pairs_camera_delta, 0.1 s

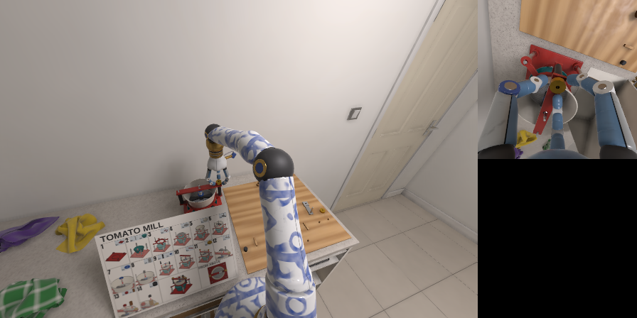R -98 105 770, -1 82 57, 9 57 -82, 36, tips 0 -26 146, 23 13 146, -22 13 146. Base. Camera 1621, 0 -82 -57

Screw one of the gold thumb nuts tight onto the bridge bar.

position x=+0 y=+0 z=+0 rotation rx=+0.0 ry=-5.3 rz=-3.7 grip=-1 index index_x=+0 index_y=+0 index_z=+0 middle middle_x=+0 middle_y=+0 middle_z=+0 | base forward=+0 left=+0 turn_left=+0.0
